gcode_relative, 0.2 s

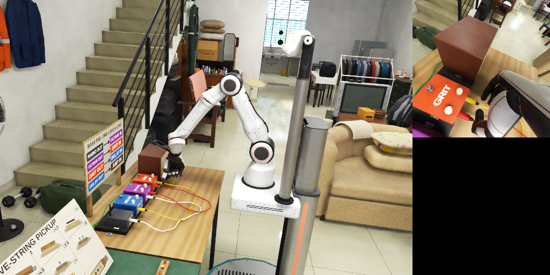R 577 -82 67, 23 29 -93, -4 -95 -31, 14, tips 24 42 155, 24 92 157, 9 62 105, -14 57 94, -31 56 84. Base. Camera 131 1516 910, 13 -94 -33, -98 -16 6

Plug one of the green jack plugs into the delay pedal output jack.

G91 G1 X-6.1 Y22.1 Z31.8 A-0.2 B-2.2 C3.6 S13.7
